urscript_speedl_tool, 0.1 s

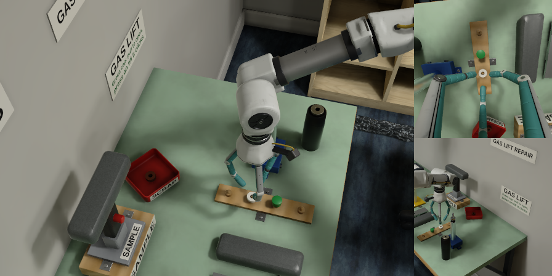R 72 1084 657, 0 100 0, -78 0 -62, 37, tips 0 -25 200, 21 12 199, -22 12 200. Camera 1160, -3 80 59, 100 3 0

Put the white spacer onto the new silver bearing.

speedl(in_tool([0.000, -0.002, 0.007, 0.00, 0.00, 0.00]), a=5)
rq_move(201)
set_thumb([0.000, 0.000, 0.000])
set_index([0.000, 0.000, 0.000])
set_middle([0.000, 0.000, 0.000])
